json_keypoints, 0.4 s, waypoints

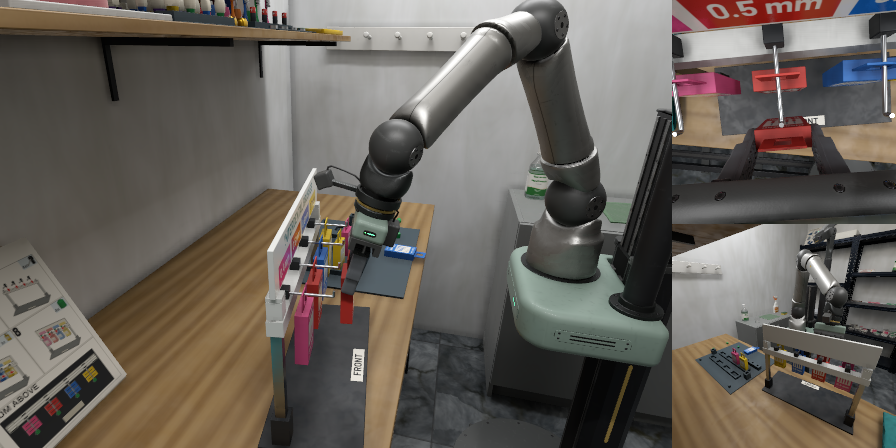R 442 386 224, 26 4 -96, 17 -99 1, 51. Base. Camera 306 994 573, 24 -89 -38, -96 -26 1
{"arm": {"points": [410.9, 380.8, 339.5, 436.6, 420.3, 223.6, 448.4, 350.7, 224.0]}, "base": [0.0, 0.0, 0.000]}

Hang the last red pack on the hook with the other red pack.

{"arm": {"points": [442.7, 384.9, 327.4, 468.8, 423.1, 211.7, 480.0, 357.0, 211.8]}}
